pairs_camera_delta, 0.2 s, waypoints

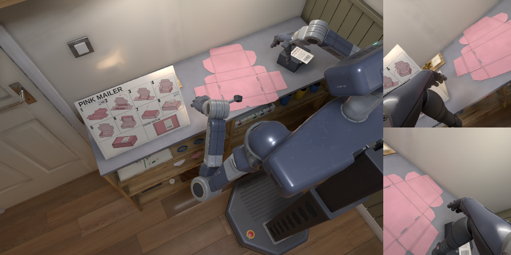R 401 -333 1207, 4 47 88, -42 -79 45, 96, tips 15 -12 123, 21 106 124, 4 106 125, -13 107 122, -28 104 102. L 64 -61 1158, 4 47 88, 42 79 -45, 96, tips 15 9 124, 21 -106 124, 4 -106 125, -13 -103 122, -28 -101 104. Base. Camera 1961, -4 -47 -88

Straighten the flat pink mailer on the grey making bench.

R: position x=+0 y=+0 z=+0 | L: position x=+0 y=+0 z=+0 grip=-25 thumb thumb_x=-2 thumb_y=-37 thumb_z=+2 ring ring_x=-3 ring_y=+17 ring_z=+2 little little_x=-4 little_y=+15 little_z=+6 | base forward=+0 left=+0 turn_left=+0.0
